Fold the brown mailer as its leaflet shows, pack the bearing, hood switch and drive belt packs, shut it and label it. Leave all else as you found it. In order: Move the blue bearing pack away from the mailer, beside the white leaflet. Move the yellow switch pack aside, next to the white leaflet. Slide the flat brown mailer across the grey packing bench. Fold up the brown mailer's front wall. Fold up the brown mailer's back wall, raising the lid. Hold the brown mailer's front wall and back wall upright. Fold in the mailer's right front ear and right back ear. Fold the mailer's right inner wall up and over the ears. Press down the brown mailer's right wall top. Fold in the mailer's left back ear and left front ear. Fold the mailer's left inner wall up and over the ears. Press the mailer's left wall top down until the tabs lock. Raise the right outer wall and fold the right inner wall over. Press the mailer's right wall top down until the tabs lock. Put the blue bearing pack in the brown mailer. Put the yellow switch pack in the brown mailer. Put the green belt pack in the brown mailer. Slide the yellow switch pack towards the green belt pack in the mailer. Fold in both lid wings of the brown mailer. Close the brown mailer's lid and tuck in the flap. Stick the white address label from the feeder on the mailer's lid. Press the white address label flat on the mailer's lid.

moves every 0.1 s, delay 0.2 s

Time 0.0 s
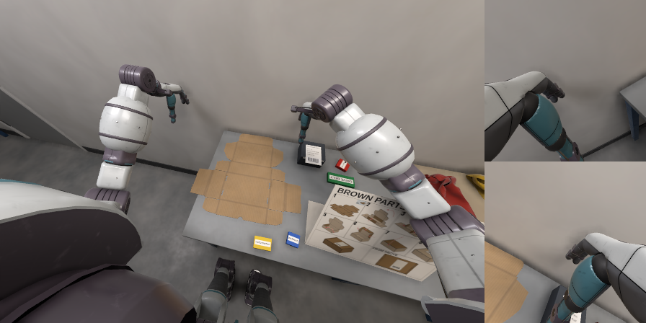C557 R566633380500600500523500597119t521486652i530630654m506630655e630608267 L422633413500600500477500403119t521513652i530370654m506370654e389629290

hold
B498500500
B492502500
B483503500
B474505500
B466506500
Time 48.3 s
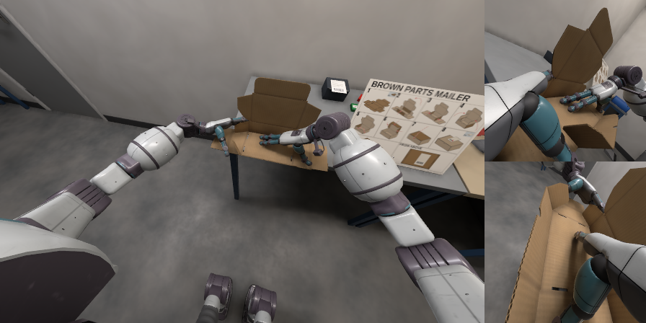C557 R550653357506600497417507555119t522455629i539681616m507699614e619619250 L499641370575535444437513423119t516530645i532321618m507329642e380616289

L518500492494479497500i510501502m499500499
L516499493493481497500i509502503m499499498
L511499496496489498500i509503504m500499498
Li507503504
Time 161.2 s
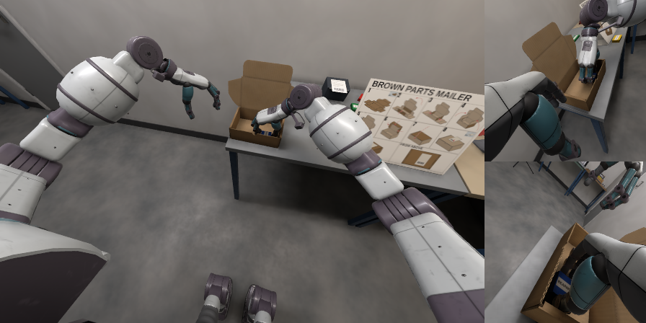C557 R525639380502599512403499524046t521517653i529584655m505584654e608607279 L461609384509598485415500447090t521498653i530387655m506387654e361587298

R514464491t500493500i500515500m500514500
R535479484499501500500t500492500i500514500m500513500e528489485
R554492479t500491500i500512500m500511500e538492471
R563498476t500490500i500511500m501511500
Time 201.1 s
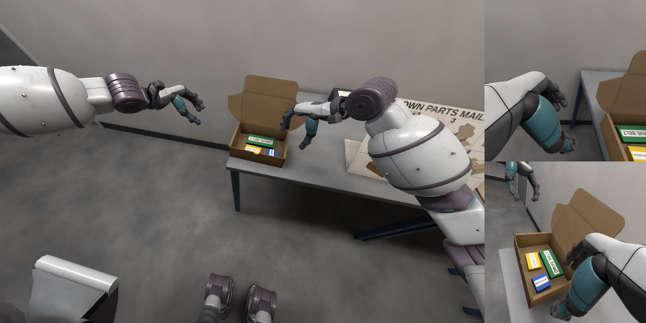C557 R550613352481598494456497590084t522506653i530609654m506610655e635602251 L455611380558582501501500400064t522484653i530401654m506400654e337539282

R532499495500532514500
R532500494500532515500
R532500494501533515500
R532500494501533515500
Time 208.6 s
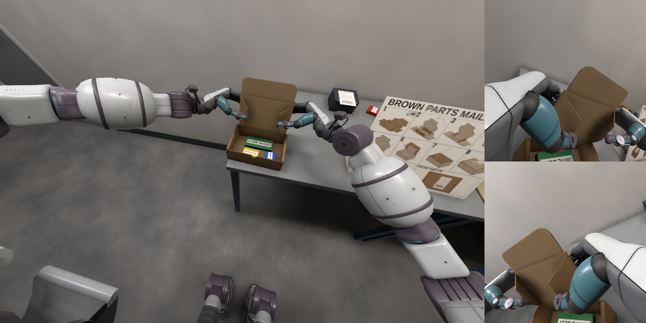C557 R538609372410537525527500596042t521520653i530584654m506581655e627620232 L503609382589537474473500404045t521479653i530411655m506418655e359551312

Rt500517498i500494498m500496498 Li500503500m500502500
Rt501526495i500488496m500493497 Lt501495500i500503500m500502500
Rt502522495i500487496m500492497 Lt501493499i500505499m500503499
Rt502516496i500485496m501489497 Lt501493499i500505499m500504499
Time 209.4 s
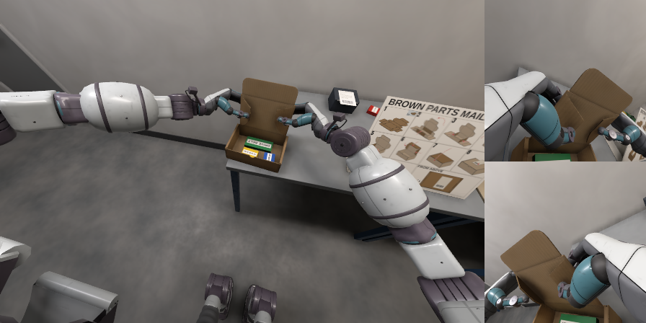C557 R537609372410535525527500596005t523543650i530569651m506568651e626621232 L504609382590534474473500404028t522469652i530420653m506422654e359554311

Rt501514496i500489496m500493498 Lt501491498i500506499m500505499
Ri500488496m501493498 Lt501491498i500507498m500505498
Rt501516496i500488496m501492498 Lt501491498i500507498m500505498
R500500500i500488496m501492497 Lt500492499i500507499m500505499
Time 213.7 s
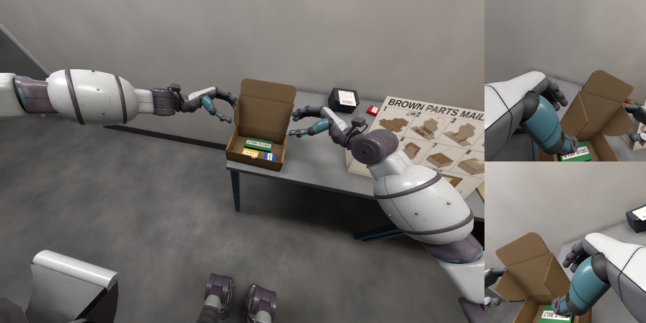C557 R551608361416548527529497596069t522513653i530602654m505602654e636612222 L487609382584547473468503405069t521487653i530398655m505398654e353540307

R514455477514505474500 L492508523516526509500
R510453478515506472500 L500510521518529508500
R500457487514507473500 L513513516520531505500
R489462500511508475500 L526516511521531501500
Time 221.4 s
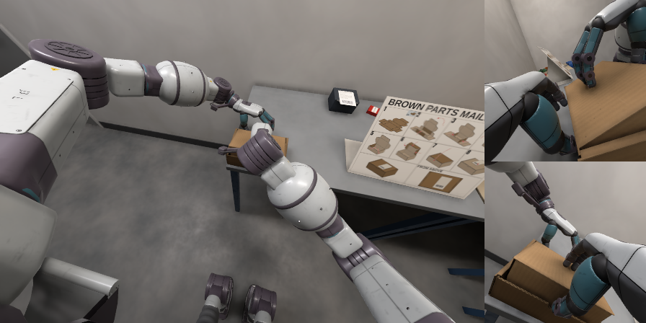C557 R514624345505598520524480595076t520510653i529605655m506608655e585637254 L518637377534586462410542515068t522487653i530399654m505398654e403551341

R499510499488500503500t501507499m500494499
R500506500494500502500t500497500i500502500m500498500
Ri500503501 Lt499500500
R500506499498500500500i501503501
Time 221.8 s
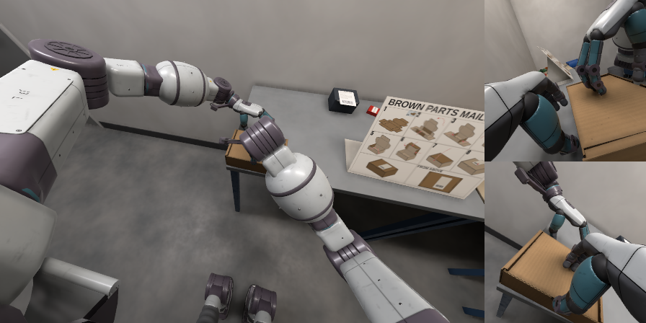C557 R513627343500600501524499597066t521517653i529602654m506605654e580637257 L518637377534586462410542515069t522486653i530397655m505398654e404551341

Ri501503500
hold
hold
R500499500t500503499i500498500m500497500 L500493508t500503500i500497500m501497500
R501491500t500507499i500494500m500494500 L501484516t500504500i500496500m501496500
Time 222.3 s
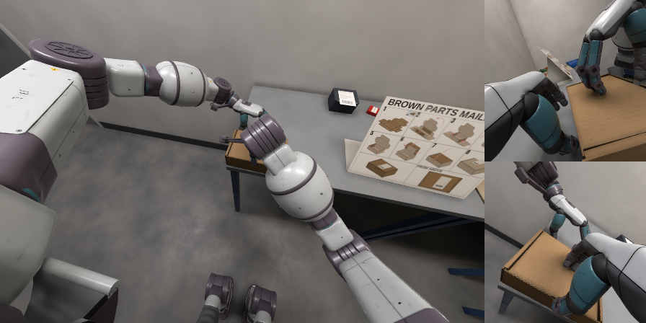C557 R513626342500600500524500597072t521512653i530603655m506606654e579638257 L518637377534586462410542515069t522487653i530398655m505398654e404551342

R506479499498498500500t500509500i500490500m500491500e503492513 L505474519m500497500
R514471494499494501500t500510500i500489500m500490500e512490511 L509467516
R531477485500487502500t500510500i500489500m500489500e533493491 L514461515500499500500
R548488477500480502500t500509500i500489500m500489500 L519461514501497499500
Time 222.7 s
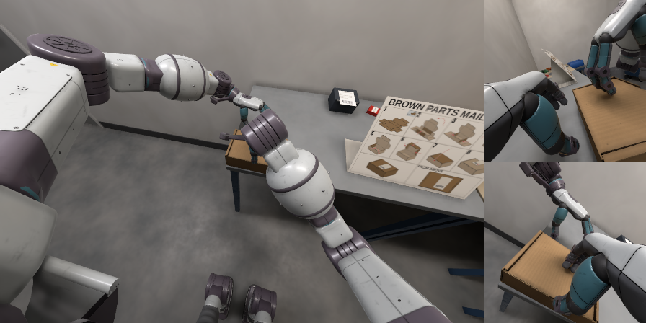C557 R514622341500600499523501597060t521518653i530598654m506600654e579636259 L519631382534586462411542515075t521490653i530394655m506394654e406548342

R560494473500475502500t500508500i500489500m500489500 L532470514503491498500
R563496471499473503500t500508500i500495500m500495500 L546482513505485498500
R563497470499473503500t500502500i500496500m500495500 L556493512506480497500e510496503
R563497471499473503500t500502500 L561498512507476496500
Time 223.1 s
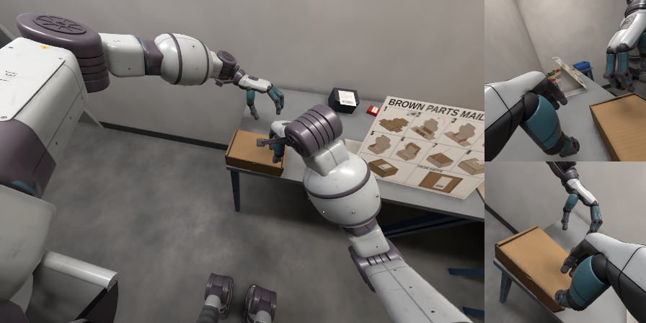C557 R531615333498600498495502600035t521530653i530584655m506586654e599633249 L528615389538586466410543510076t521490653i530394655m506394654e409541344

R563497470500473503500t500499500i500499500m500499500 L562502511508475496500
R563496470500473503500t500506499i500496499m500499500 L563502510509475495500
R563496471499473503500t500502500i500501500e542465446 L564502510509475495500
R559496474499475503500t500502500i500499500e530469456 L564502511509475496500
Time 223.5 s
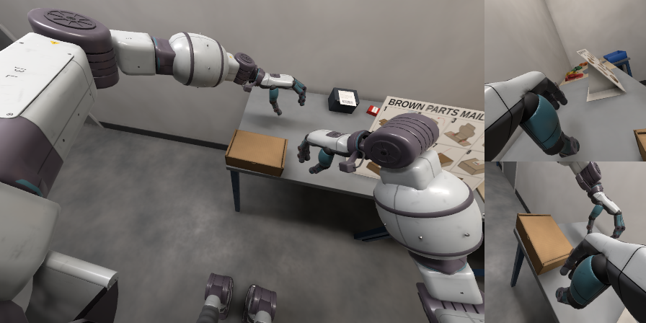C557 R558614320496600496456502590027t521533653i530580655m506581654e627622223 L554613395549586487413547486076t522490653i530394655m506394654e415540346

R537498484499484502500t500505499i500497499m500497499e517481474 L565502511509475496500
R514500494t500499500i500501500m500500501 L565503511509474495500
R502502500499499500500t500499500m500500501 L564504511509474496500
Rt500498501m500501500 L564504511509475496500e570532494
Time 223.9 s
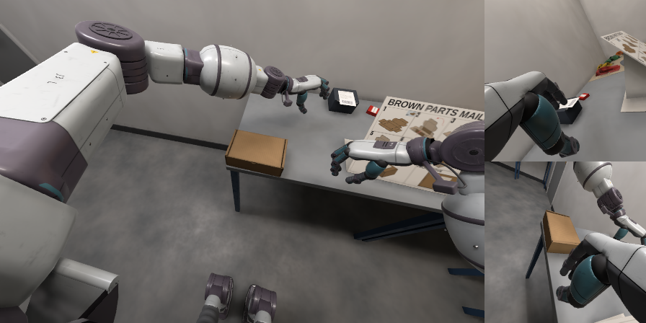C557 R580612310494600495429499570022t521537653i530578654m506580654e640610205 L582614402553583516425555462076t522490653i530394655m506394654e431546349

L567503510509475496500e580533487
L564503509509476496500e579543478
L540502505506484498500e552534481
L512503501
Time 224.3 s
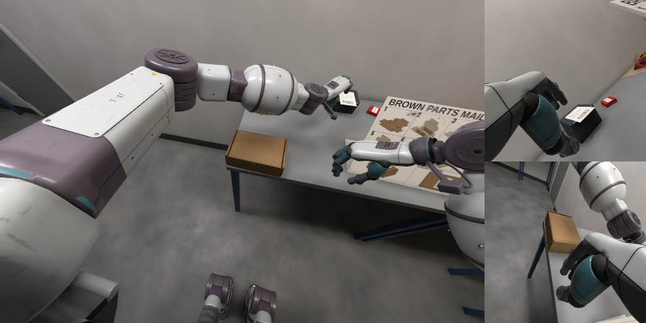C557 R580612310494600494428500569024t521536653i530580654m506580654e640610205 L609614408547577543446564445076t522490653i530394655m506394654e461558346

hold
hold
hold
hold
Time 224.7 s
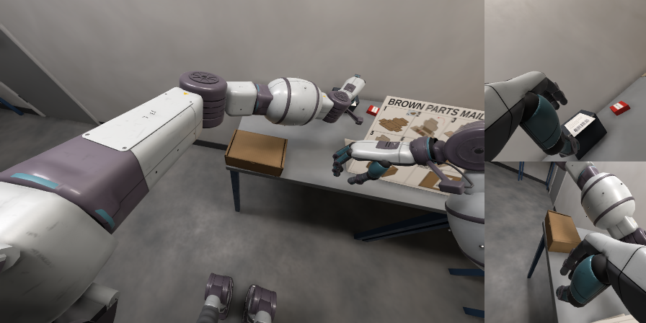C557 R580612310494600494428500569024t521536653i530580654m506580654e640610205 L619614410542574553455568442076t522490653i530394655m506394654e474566341

R502501500 L502502499
R502501500 L501501499
hold
L501500500
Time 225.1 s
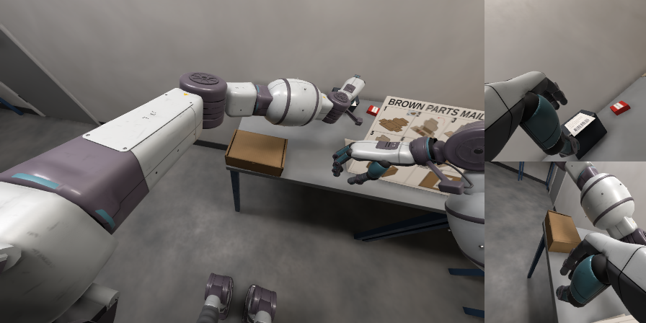C557 R580612310494600494428500569024t521536653i530580654m506580654e640610205 L619614409542573553455568442076t522490653i530394655m506394654e474567341

hold
hold
Le501497500
Le503486503
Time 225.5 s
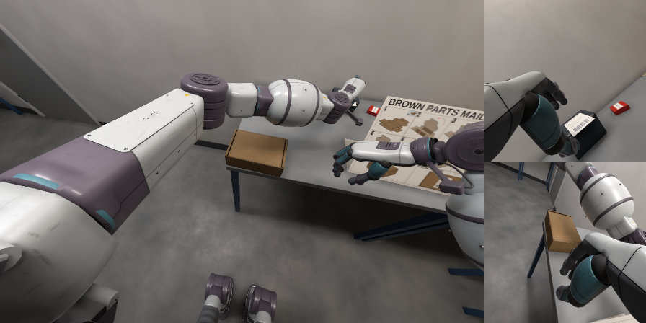C557 R581613310494600494428500569024t521536653i530580654m506580654e640610204 L620614409542573554455568442076t522490653i530394655m506394654e475567341

Le507474505
Le509470505
L501499499e512468504
Le512469502
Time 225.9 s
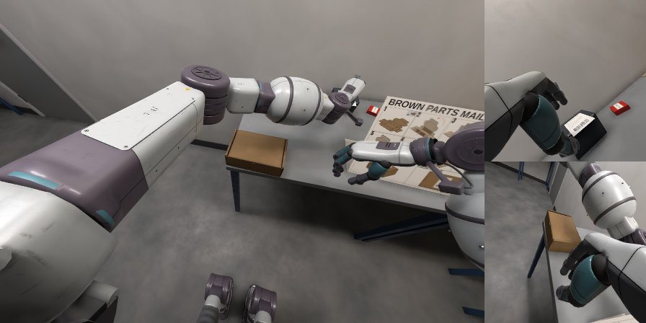C557 R581613310494600494428500569024t521536653i530580654m506580654e640610204 L620615409542573554455568442076t522490653i530394655m506394654e476562342

Le514469501
Le515469499
Le513475498
hold
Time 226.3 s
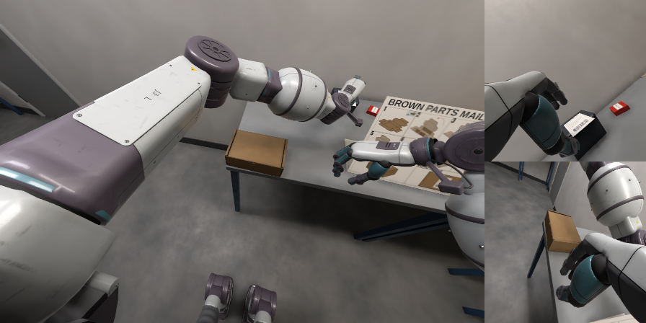C557 R581613310494600494428500569024t521536653i530580654m506580654e640610204 L620614409542573554455568442076t522490653i530394655m506394654e481549343

hold
R500500500
hold
hold
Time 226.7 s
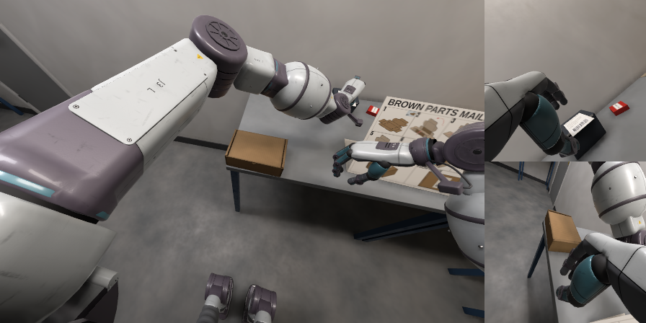C557 R581613310494600494428500569024t521536653i530580654m506580654e640610204 L620615410542573554455568442076t522490653i530394655m506394654e484543343

L504515503507500495500t500496500i500502500m500503500e500537496
L508530507514500489500t500494500i500504500m500505500e502572488
L510539511514500488500e509581480
L513529516513500490500t500495500i500504500m500505500e519568473
L514520517509501493500t500496500i500505500m500505500e525550471
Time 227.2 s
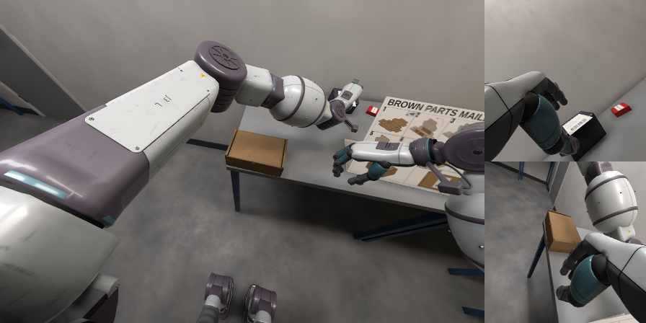C557 R581613310494600494428500569024t521536653i530580654m506580654e640610204 L622620411547565560460576449071t522487653i530395655m506397654e484557341

L515511517t500496500m500505500e528532474
L510505513t499497500i500505500m500505500e522516482
L504504506t500497500i500505500m500505500e511507491
L500501502t500496500i500506500m500505500
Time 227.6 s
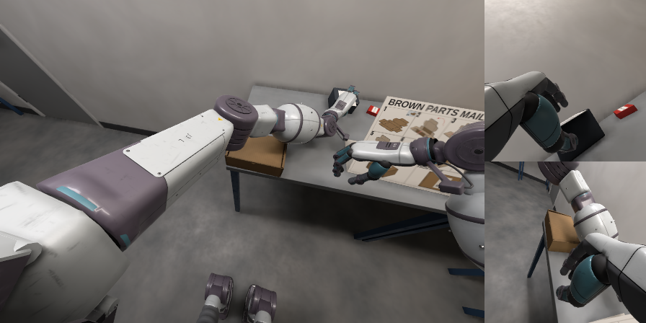C557 R581613310494600494428500569024t521536653i530580654m506580654e640610204 L628628419553552567468585459060t522482653i530401655m506403654e494578330

Lt500496500i500506500m500505500
Lt500496500i500506500m500505500
Lt500496500i500506500m500505500
Lt500496500i500506500m500504500
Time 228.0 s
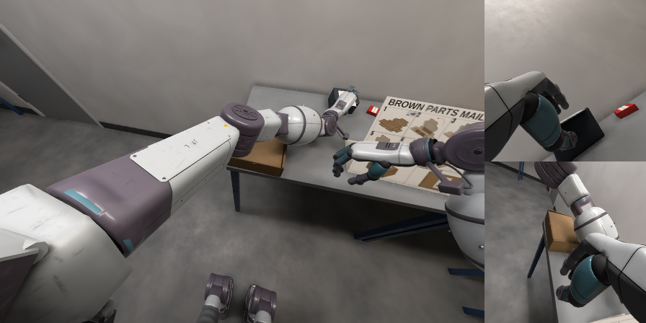C557 R581613310494600494428500569024t521536653i530580654m506580654e640610204 L629629420553552567468586459049t522478653i530408655m506409654e497580327

Lt500496500i500506500m500504500
Lt500496500i500506500m500504500
Lt500495500i500506500m500504500
Lt500495500i500507500m500505500
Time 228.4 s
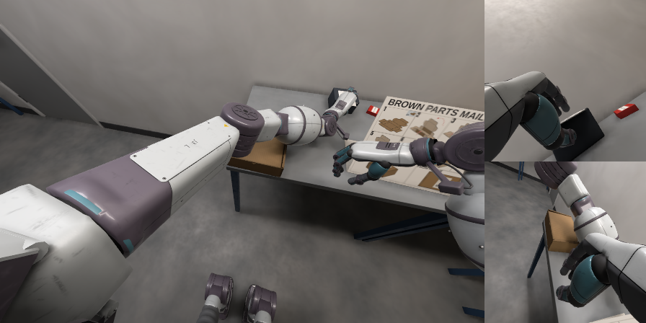C557 R581613310494600494428500569024t521536653i530580654m506580654e640610204 L629629420553552567468586459038t522473653i530415655m506415654e497580328

Lt499495500i500507500m500504500
Lt499495500i500507499m500505500
Lt500495500i500507499m500505500
Lt500495500i500506500m500505500
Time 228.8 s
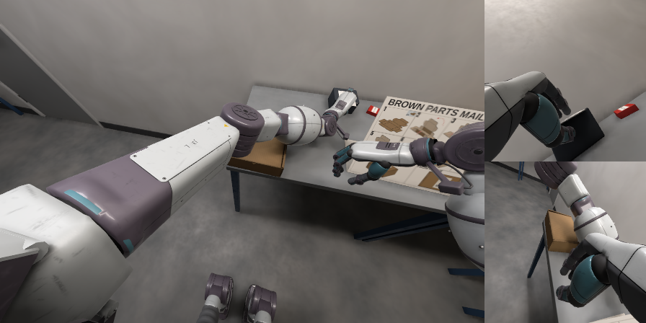C557 R581613310494600494428500569024t521536653i530580654m506580654e640610204 L629629420553552567468586459025t522468653i530424655m506420654e497580328

Lt500495500i500504500m500505500
Lt500495500i500505500m500505500
Lt500495500i500501500m500505500
L501496500t500495500m500505500
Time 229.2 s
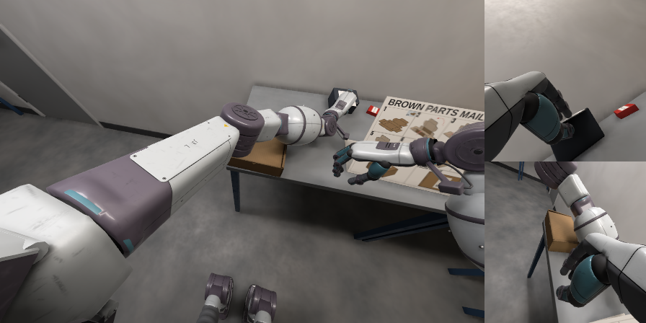C557 R581613310494600494428500569024t521536653i530580654m506580654e640610204 L629629420553552567468586459014t521462653i530431655m506426654e497580328

L501489501t500495500m500505500e494502503
L501482503t500494500m500504500e491503504
L501478503t500494500m500503500e491503504
L502472502501500500500t500494500
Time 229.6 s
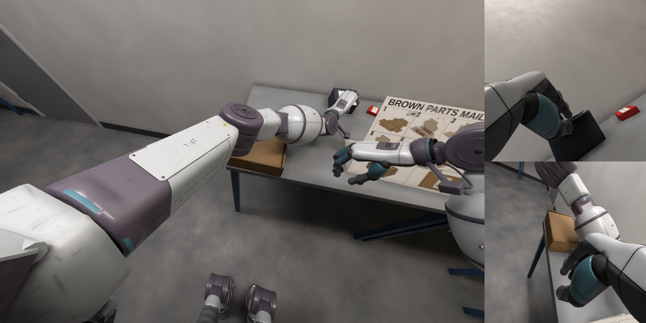C557 R581613310494600494428500569024t521536653i530580654m506580654e640610204 L629626420553552567468586459003t522456653i530432655m506433654e495580328

L501469501t501496499i500504499
L500463498t501493497i500506498m500502499
L496459495t501491496i500508497m500503498
L495468496t501494498i500504499m500501499e484485513
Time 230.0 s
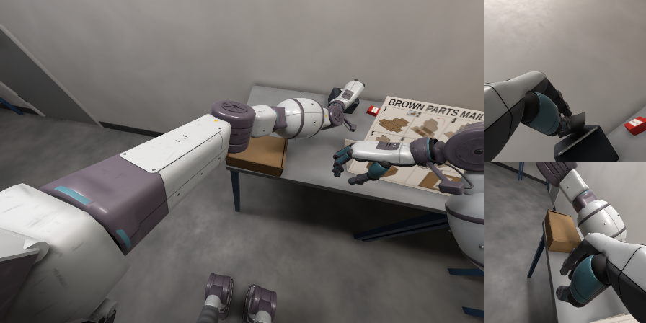C557 R581613310494600494428500569024t521536653i530580654m506580654e640610204 L630615421553552567468586460000t521450654i530432655m506436655e491578331

L498486498i500505499m500502499
hold
Lt500494498
hold
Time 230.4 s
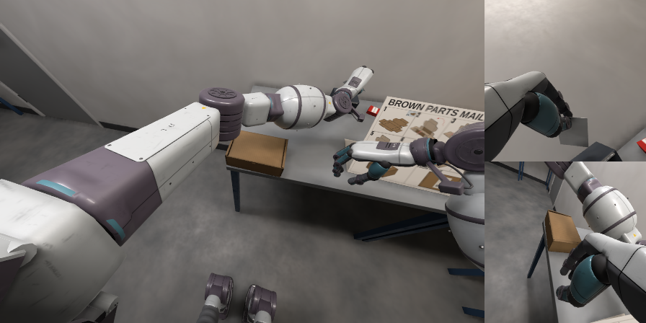C557 R581613310494600494428500569024t521536653i530580654m506580654e641610204 L629602420553552567468586460000t522449653i530434655m506436654e486573336

L499499500
L494499498500500499500
L474497489498498497500
L453496481497496495500e444508514
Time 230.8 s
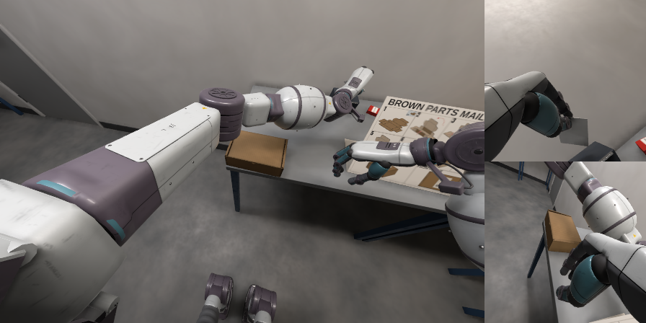C557 R581613310494600494428500569024t521536653i530580654m506580654e640610204 L629603420553552567468586460000t521449653i530435655m505437654e485573335

L442494478497496493500t501493498i499505498e436509513
L441494476497496493500t501491497i499506497m501502499e438510508
L443495476497496494500i499507497e441511504
L445495476497496494500t501490496m500503499e444510500
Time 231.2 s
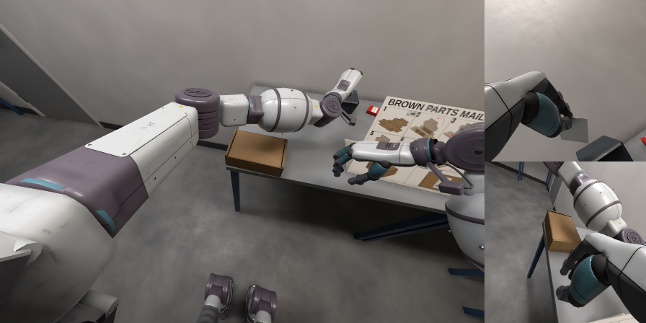C557 R581613310493600494428500569024t521536653i530580654m506580654e640610204 L612601413553550568476586456000t521449653i530435655m505437654e466576340

L444497475496495494500m500503499e446510497
L444496474496495493500t501490497e448510494
L445498472497496493500e450511491
L448499471497496494500e453511488
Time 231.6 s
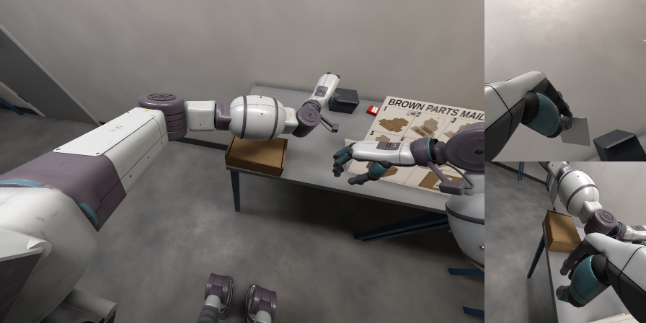C557 R581613310493600494428499569024t521536653i530580654m506580654e640610204 L588599402554549569486585450000t521449652i530435654m506438654e440580340

L452500470497495494500e458511487
L455501470497496494500e462510486
L458503469497496495500e464511485
R497500504500499499500 L459503469497496495500e467511484
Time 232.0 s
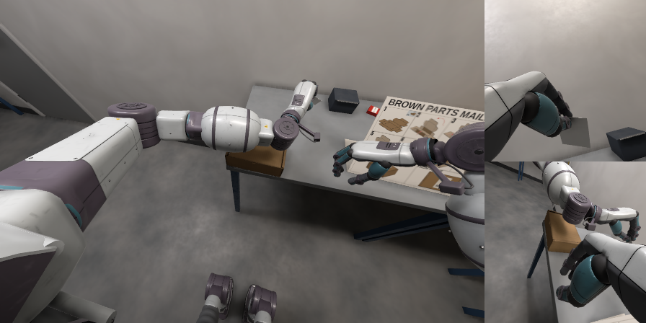C557 R581613310493600494428500569024t521536653i530580654m506580654e640610204 L565598389554547570498584445000t521449653i530435654m506437654e420585336

R484500520501495499500 L462504469497496494500e470511484
R471500538502490499500 L463504469498496494500e472510483
R464500548502488498500 L463506468498496495500e473510482
R462500549502488498500 L462507467497496495500e472510480
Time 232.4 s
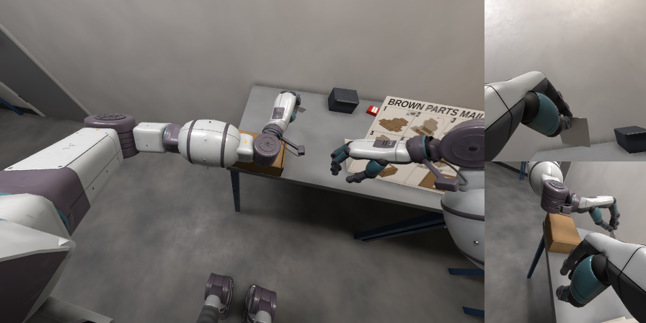C557 R578613313494600494426500567024t521536653i530580654m506580654e639611210 L548599376554546570508581441000t521449653i530435654m506437654e405589329

R462499548503487498500 L461506465497496495500e472510479
R462499548503487498500 L461504464497496494500e472509478
R463499548503488498500 L462505463497496494500e472508477
R463499549503488499500 L464506466497496495500e474506477
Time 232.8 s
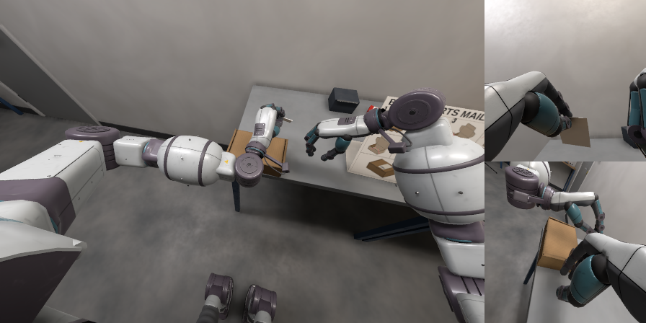C557 R563613334498600496415500552024t521536653i530580654m506580654e630614238 L531601361553545572517577439000t521449653i530435654m506437654e393593320

R462500549503487499500 L476504478498497497500e483504485
R464501546503488499500 L491502492
R477500530503493499500 Lt501493498m500502499
R493500511 Lt501495498i500505498m500501499
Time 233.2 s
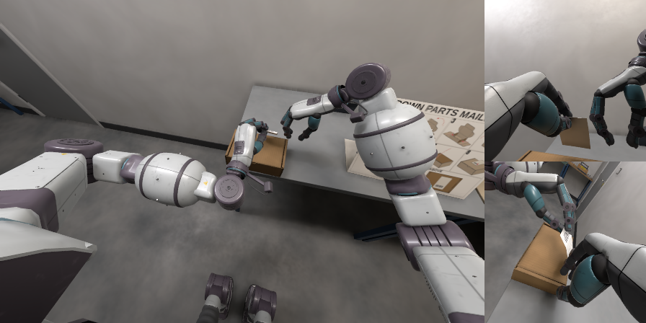C557 R547613355501600499406501535024t521536653i530580654m506580654e617612264 L517603348553544573526573437000t521449653i530435654m506437654e382595312

R501500500501500500500
Lt501494498
hold
hold
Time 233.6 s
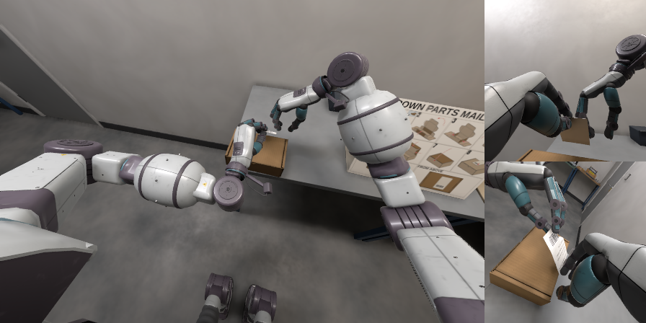C557 R541613363502600501404501529024t521536653i530580654m506580654e611610272 L517603347553544573526573437000t521449653i530435654m506437654e382596312

L499501501
R499500500 L498500501
R498499500 L498500501
hold
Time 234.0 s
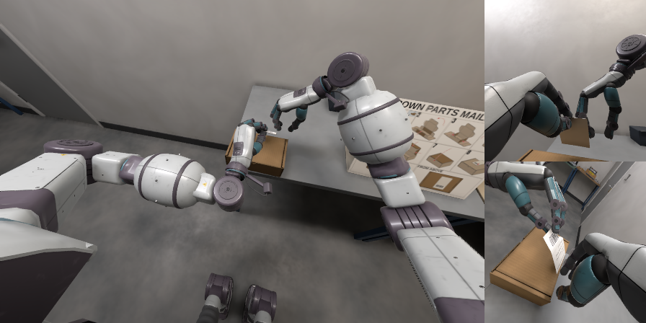C557 R541613363502600501404501529024t521536653i530580654m506580654e611610272 L517603347553544573526573437000t521449653i530435654m506437654e382595312

hold
hold
L501510498500497500500
L502520495501495500500
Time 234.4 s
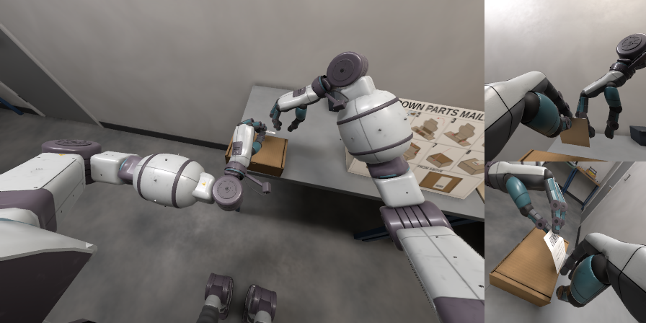C557 R540613363502600502404501529024t521536653i530580654m506580654e611610272 L516603348553544573526573437000t521449653i530435654m506437654e382595312

L502522495501496500500e511516496
R498501501 L500518495500497500500e507510497
R487505502 L499514494e503507496
R475510502 L498513491e500506495
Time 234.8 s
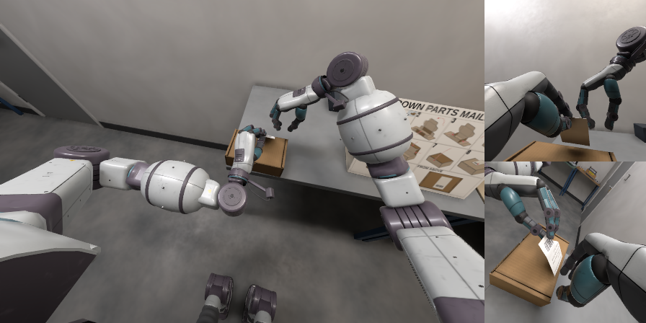C557 R540613363502600502404501529024t521536653i530580654m506580654e611610272 L516609346549543576529574439000t521449653i530435654m506437654e385600310

R470514501 L497513491500500500500
R471514500 L497513492
R475515498 L499514493
R480516496 L499514494
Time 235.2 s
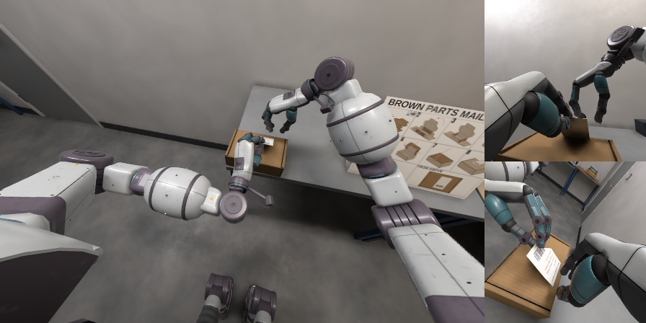C557 R532617364502600501404501529024t521536653i530580654m506580654e606613274 L516615343548543576530574439000t521449653i530435654m506437654e386603308

R488516496501499502500 L499509496
R496513498
R501512499501500502500
R501511499
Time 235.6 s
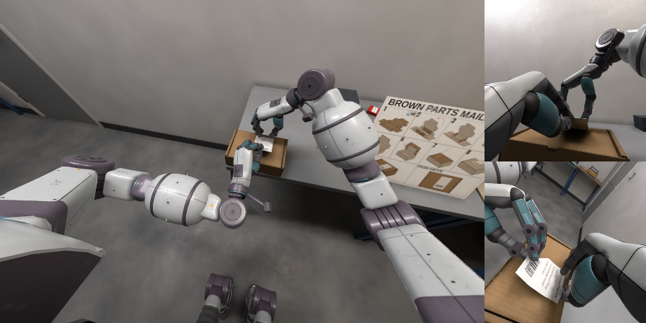C557 R523623362501600502404500528024t521536653i530580654m506580654e602616273 L515620341548543576530574439000t521449653i530435654m506437654e385606305

R501507499500500502500
Lt502492498i499506498m500502500
Rt500498500 Lt502491497i499507497
Lt502493498i500506498
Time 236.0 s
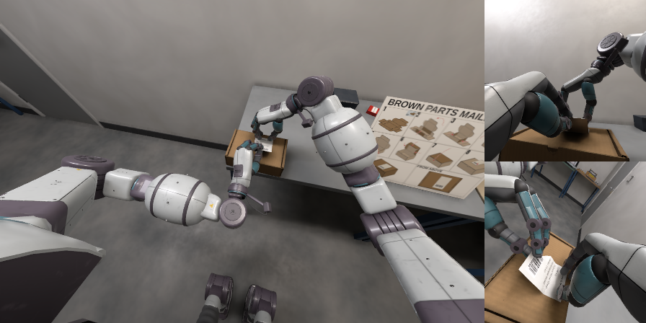C557 R523626362499600503404498528023t522537653i530580654m506580654e602618271 L515621341548543576530574439000t521449653i530435654m506437654e385606306

Lt502494498
Rt500497501
L501499500
hold
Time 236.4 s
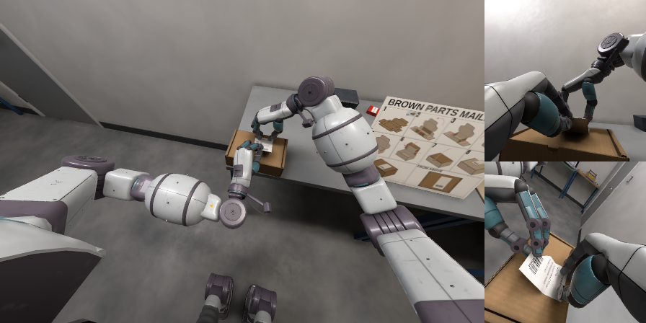C557 R523626362499600502404498528023t521537652i530580654m506580654e602618271 L515621341548543576530574439000t521449653i530435654m506438654e385606306

hold
Li499505498
Rt500500501i500499500
Rt500503500i500497500m500499500 Lt501493498
